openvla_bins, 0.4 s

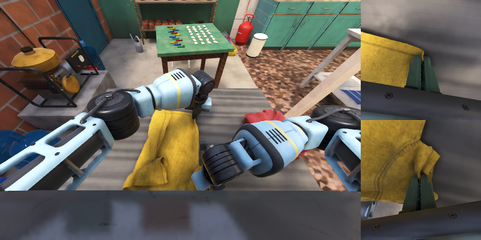R 90 224 437, -1 60 80, 90 -35 27, 3. L 75 -18 617, -4 58 82, 99 12 -4, 3. Base. Head 0 54. Camera 503, 0 -59 -81

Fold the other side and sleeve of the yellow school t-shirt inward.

122 114 114 128 143 148 4 125 122 122 127 130 126 3 128 128 128 128 128
